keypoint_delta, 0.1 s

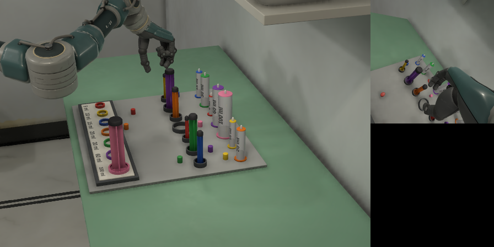R -90 619 1538, 0 100 0, 77 0 63, 39, tips 15 20 124, 24 73 125, 6 74 125, -10 40 66, -21 39 60. Camera 805, -1 46 89, 100 2 0

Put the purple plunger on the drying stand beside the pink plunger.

R518515552505499504498499498t500500500i500500500m500500500r500499500l500500500
